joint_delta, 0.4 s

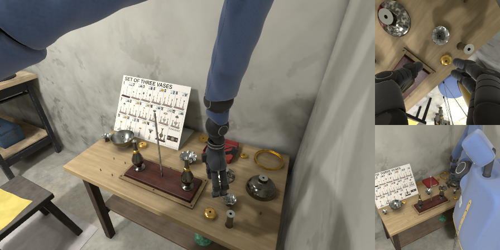R joints 41 122 -111 117 -24 0 -77, 21 -791 853, -3 2 -100, -90 42 4, 67, tips 0 -45 173, 15 44 174, -15 44 175. Torso joints 807. Base. Camera -375 -378 1493, 67 -50 -54, -61 -79 -2

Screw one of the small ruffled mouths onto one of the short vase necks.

R477488491477535508313501t500501500i500500500m500499499 B500500500
